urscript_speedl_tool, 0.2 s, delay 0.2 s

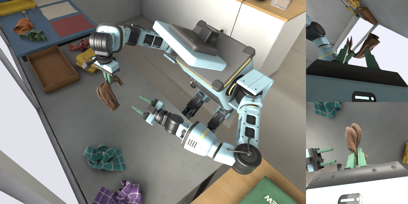R -202 643 679, -2 100 2, -79 -3 61, 7. L -72 736 627, -79 0 61, -55 44 -71, 50. Base. Camera 954, 0 76 65, 100 0 0

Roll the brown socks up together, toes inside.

speedl(in_tool([0.023, -0.070, 0.043, 0.00, 0.00, 0.00]), a=5) # right
rq_move(238) # right
speedl(in_tool([0.000, 0.000, 0.000, 0.00, 0.00, 0.00]), a=5) # left
rq_move(143) # left
set_base([0.000, 0.000, 0.00])
